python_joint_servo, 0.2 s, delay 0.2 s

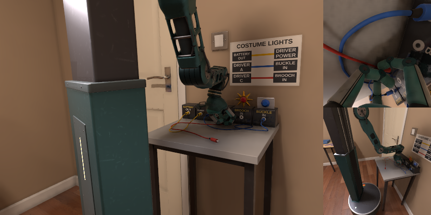R joints -27 20 73 9 -105 39, 485 181 -2, 42 -8 -91, 89 -17 42, 16, tips 0 28 106, 9 5 131, -9 5 131. Torso joints 731. Base. Camera -265 -487 273, 52 84 -18, 84 -54 -5
arm.servo_j([-0.464, 0.357, 1.269, 0.164, -1.829, 0.676])
arm.gripper.move(0.016)
arm.move_thumb(0.000, 0.028, 0.106)
arm.move_index(0.009, 0.005, 0.131)
arm.move_middle(-0.009, 0.005, 0.131)
torso.move(0.731)
base.move(0.000, 0.000, 0.000)

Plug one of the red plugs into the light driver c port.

arm.servo_j([-0.467, 0.349, 1.385, 0.165, -1.926, 0.695])
arm.gripper.move(0.034)
arm.move_thumb(0.000, -0.023, 0.137)
arm.move_index(0.022, 0.013, 0.137)
arm.move_middle(-0.023, 0.014, 0.138)
